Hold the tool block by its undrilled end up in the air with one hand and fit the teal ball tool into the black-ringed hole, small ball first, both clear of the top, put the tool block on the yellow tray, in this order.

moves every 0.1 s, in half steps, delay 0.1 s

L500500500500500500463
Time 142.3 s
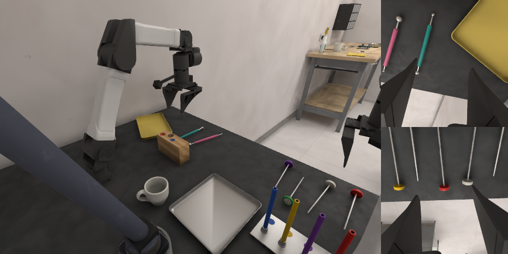C530 R599582333499600501423499564075 L486582426501600499422501562075

R495500509507494498500 L511514505503506500500
R485502524517484494500 L530534512507516498500
R459504535524470492500 L547552506510526498500
R425504542531456491500 L559570493507534501500
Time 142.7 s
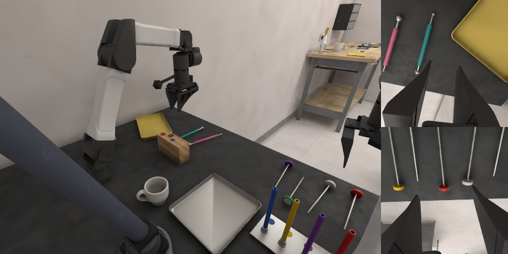C530 R598583333499600502421498562075 L487583426502600501424501565038

R387498558537438491500 L562578476503538506500
R358496577542422490500 L553578465496534510500
R343500596544412492500 L537562469496526510500
R336508615545406493500
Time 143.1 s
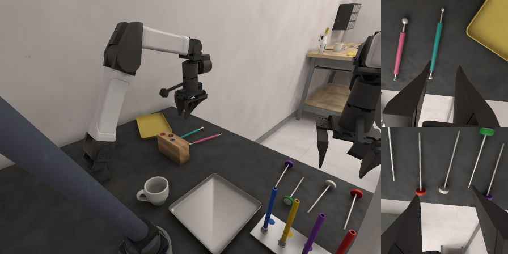C530 R582583339500599513407495537075 L495591422501600500434500575038

R328516624544404495500
R322522627542406499500
R315518617541406500500
R306510603541408503500
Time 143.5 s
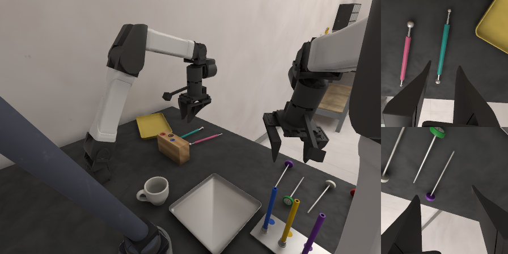C530 R558586353492596527400493495075 L497592421500600500436500577038

R302502593540412505500
R296496585537416505500
R299494582531422505500
R303490586527428506500
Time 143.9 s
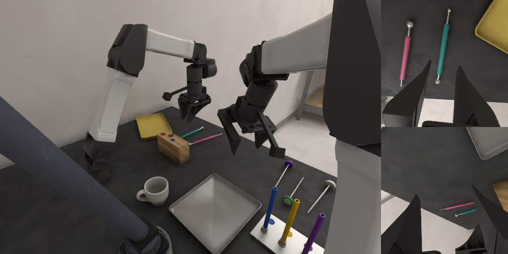C530 R532585363479591536409495458075 L497592421500600500436500577038

R313484593526436505500
R328482591524446506500
R355490575520458505500
R387498553514468505500
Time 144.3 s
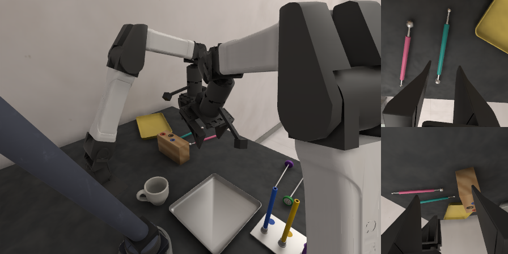C530 R508583374467587538423499436075 L497592421500600500436500577038

R423506535
R453506524
hold
hold
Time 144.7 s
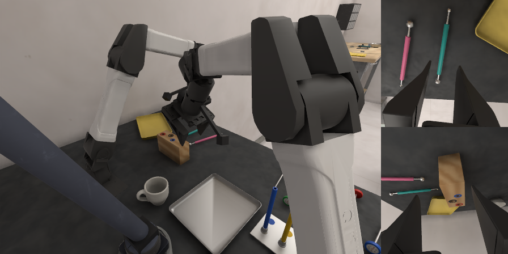C530 R500583376464585537428500430075 L497592421500600500436500577038

R486500515504496504500 L500520500499504504494
R485498516512498511500 L514532508504500498500
R481496520519500521500 L527548515507496493500
R474506525528502532500 L534574519508494491500
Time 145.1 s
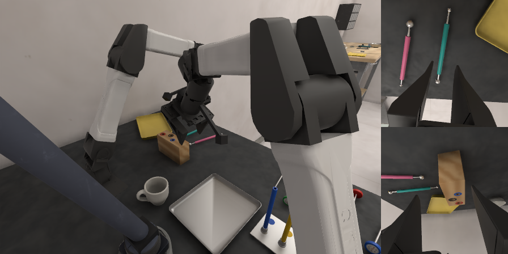C530 R499583378462584539428500430075 L497593421501600501436500577032

R467516521534502540500 L534596519505492491500
R453512527541502547500 L529612513504492493500
R443510540545502548500 L521620506501492496500
R445524544538502539500 L511608500499494499500
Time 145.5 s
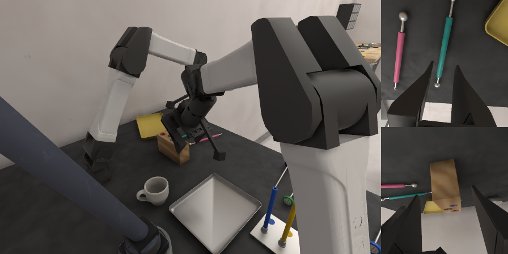C530 R496592376453576544428496431075 L500603423503600503434500575032

R453538544525502526500 L504588496499496501500
R459522546519502518500 L503564494497496503500
R462504549516500512500 L503546491
R470506540512500508500 L501546490
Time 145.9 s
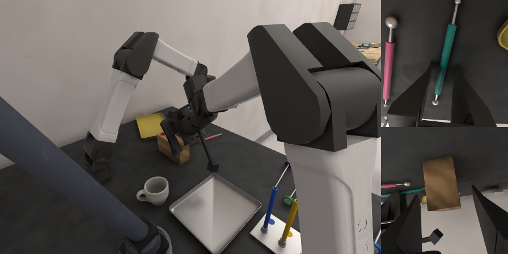C530 R491595381447567552428497431075 L499610423503600502433500575032

R475504529506500505460 L501546490497498503476
R478494523506498505460
R478488520507498507460
R481488518506498505460
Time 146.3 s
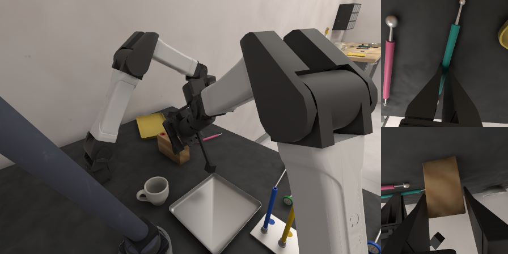C530 R490596382446566552428496431044 L500610423503600503433500574008

R482490516506500505490
R482490516506500505490 L498546490496498504497
R482490516506500505490 L498546490496498504506
hold
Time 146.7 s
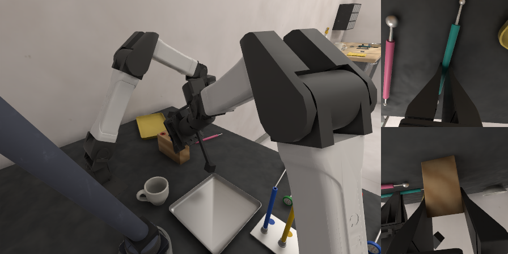C530 R490596382446566553428496431044 L500610423503600503433500574008

R482486513506498505500
R473456505509488508500
R467422497510480512500 L500540489
R469390501517474516500 L494514483493502504500
R473362502523470522500 L491486475490504505500
R490350490528462529500 L493456469489506503500
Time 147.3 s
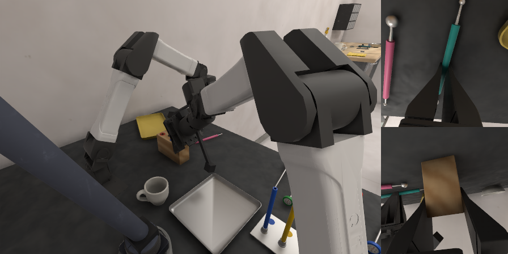C530 R490595381444566549430494429044 L500610423503600503433500574008

R508340474532452539500 L500428465489510497500
R526328455541438550500 L519390460494516486500
R542330435548428557500 L543352461503524470500
R544350412548422560500 L561318450512530456500
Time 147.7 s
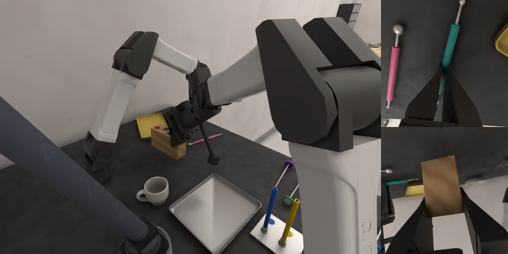C530 R492582378430556544442491419044 L499606420501600498434502576008

R534370400548422560500 L568296434517536447500
R520390412544434550500 L563290416518540443500
R512406429539448540500 L551296400517544444500
L532304387515546446500
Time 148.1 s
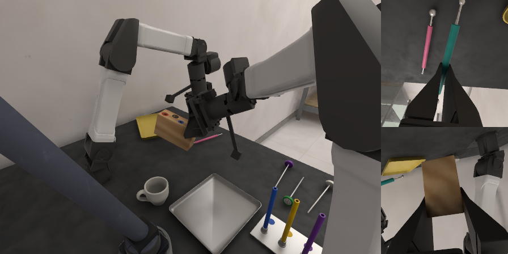C530 R500572368412536531464491407044 L508582413523597506446508584008

L517310381514546447500
L501310374514548444500
L489308372515548440500
R495458487 L487300374521548432500
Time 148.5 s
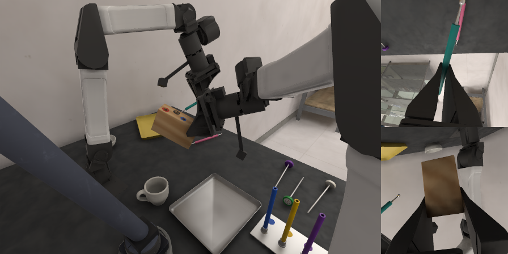C530 R501568365407528524473495404044 L511558399546589507465511593008

L488298379525548424500
L490326377525550424500
L494362376523552426500
L502404381521554429500
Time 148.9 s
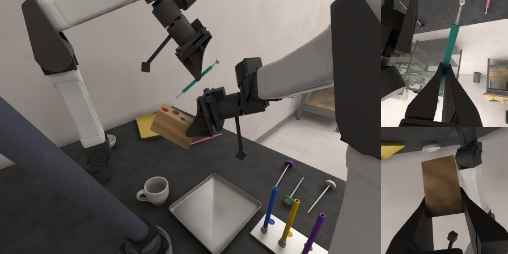C530 R501568365407528524474495404044 L509534383570571503486509599008

L508452389517554436500
L510496411513548449500
L512520435510538460500
L509524459508526471500
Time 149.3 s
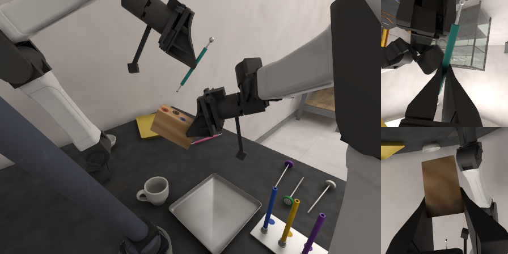C530 R501568365407528524474496404044 L506529369585552491509503600008

L505518480506516479500
L505506491
L505496494504506487500
hold
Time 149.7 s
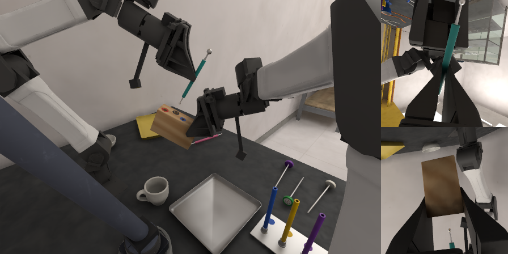C530 R501568365407528524474496404044 L506533366587547486515501599008

L506490497
L504490496501504490500
L503488491495506485500
L498488487489508476500
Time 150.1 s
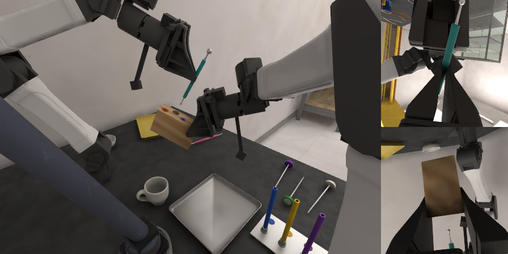C530 R501568365407528524474496404044 L506533366588546486515500599008

L487504496488504478500
L478518506487498482500
L479518510490496488500
hold
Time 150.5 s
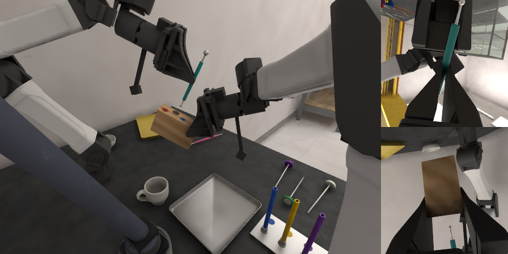C530 R501568365407528524474496404044 L504535366590540485516503599008

hold
hold
L503492497498502493500
L501494499500504492500
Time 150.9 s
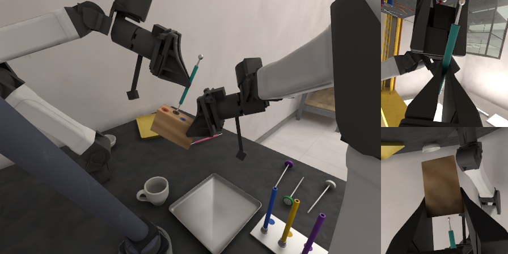C530 R501568365407528524474496404044 L503537367591539485515504599008

L500500500
L496506502501502493500
L494510503
L493514504
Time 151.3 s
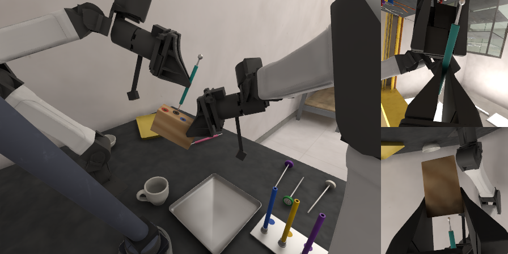C530 R501568365407528524474496404044 L502537367591538484515504599008

L493514504
L493516504503502494500
L494514503
L494512503503502497500
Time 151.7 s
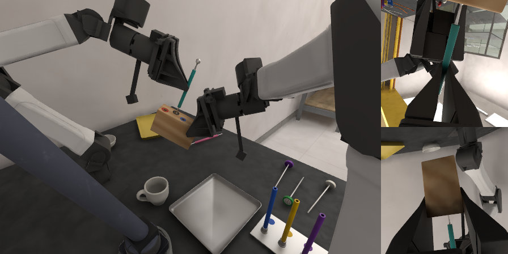C530 R501568365407528524474496404044 L501540368591538485514505599008

hold
hold
hold
L496506499503504497500
L493510496501504499500
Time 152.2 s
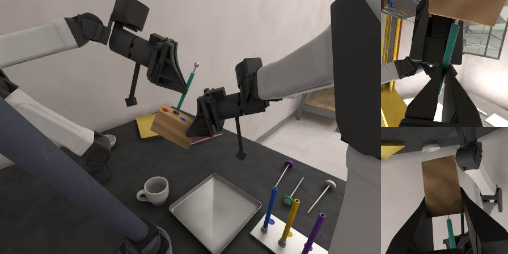C530 R501568365407528524474496404044 L500541368591539485514505599008

L494512497503506497500
L496510499504504496500
L496512502
L494514503
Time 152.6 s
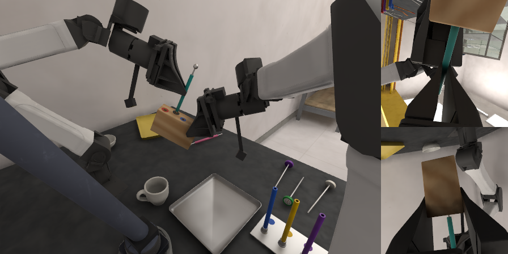C530 R501568365407528524474496404044 L499543367591539484515504599008

L495516506
L495514506503500494500
hold
L499506501
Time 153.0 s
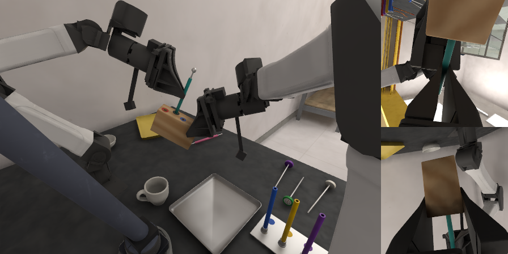C530 R501568365407528524474496404044 L498545368591539485515504599008

hold
hold
L501498499503504494500
L500502497504506493500
L496510496504508493500
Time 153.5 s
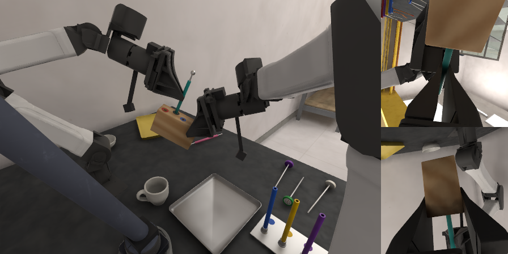C530 R501568365407528524474496404044 L498546368591539485515504599008

L491520497
L489528500503506494500
L486532503501504496500
L487530505500502497500
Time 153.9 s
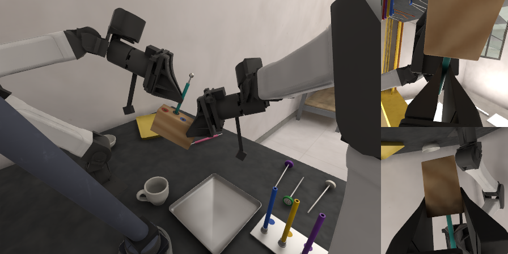C530 R501568365407527524474496403044 L497549368591538484516503599008

L490526505500500497500
hold
L499508501
L500506503
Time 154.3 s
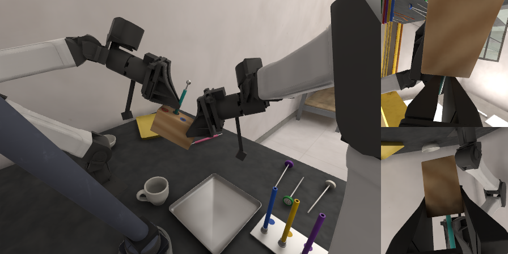C530 R501568364407527524474495403044 L495552369591538485515504599008

hold
L497508500501502499523
R498458493514494508500 L488516489499508504500
R498460493 L480522478496512510500
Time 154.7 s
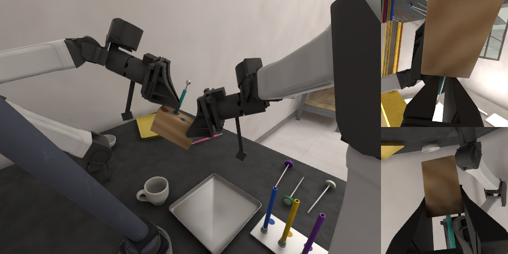C530 R501568364407527524474495403044 L495552369591538485515504599030

L471506475496514507500
L461488480499512504500
L443472493502506504500
R497458494516494507500 L428458506504500507540
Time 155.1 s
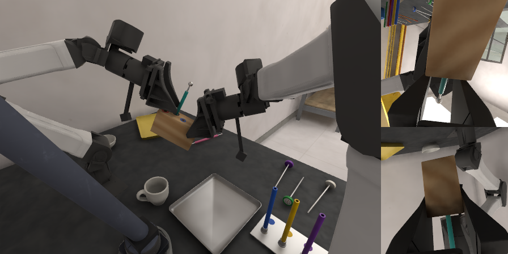C530 R501569364407528523474495404044 L493554367589540481518506598031

R500470494514498494500 L420464518508494518540
R503484491512502481500 L416492516507492537540
R505488489515506467500 L418534494510500559500
R508490483519508454500 L423570471512506577500
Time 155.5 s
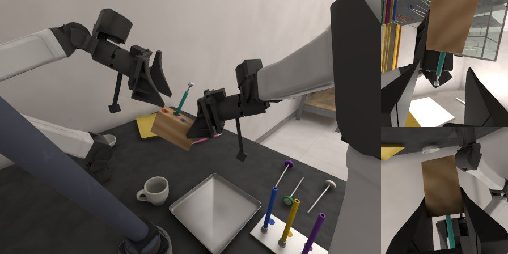C530 R501570364408530524474495404044 L485547371589544488513501599071

R509496473518508446500 L431592465522510587500
R510498463518504443500 L437596468532512585500
R508490466519500454500 L447576477537510568500
R504484473517498467500 L460550490534506549500
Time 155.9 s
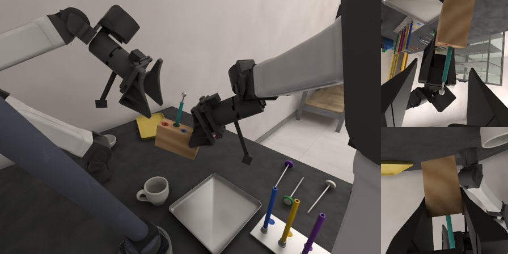C530 R502575359417549526470501404044 L479557363568570481524502597075

R501478484 L473526502528502529500
hold
hold
hold
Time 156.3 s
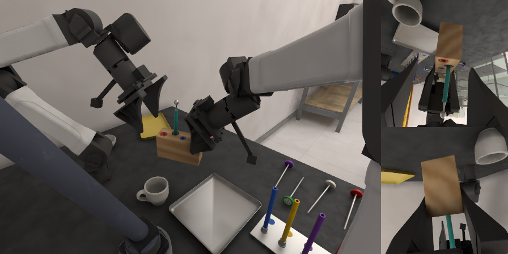C530 R503577356423558527471506405044 L475563362556582488529495596075

L521498501497494486500
R490462502514496505500 L545506493488494469500
R490462502 L565524490485492458500
L576548489482492452500
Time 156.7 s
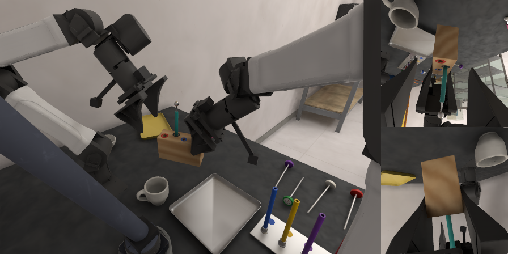C530 R503577356424559527470506405044 L476563363559580489527493596075

L570564487480492460500
L563568486
L558558491490496479500
L552544497494494486500
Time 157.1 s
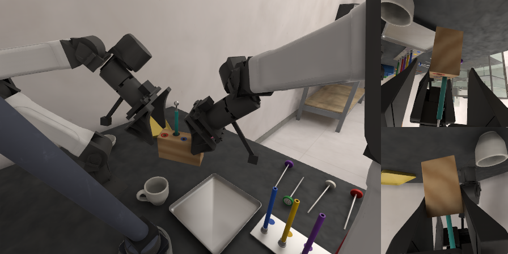C530 R503577356424559528470506405044 L482573361568572487523496597075

L541524500498496490500
L534510502498496493460
L524504501500496494460
L516504501500498497460
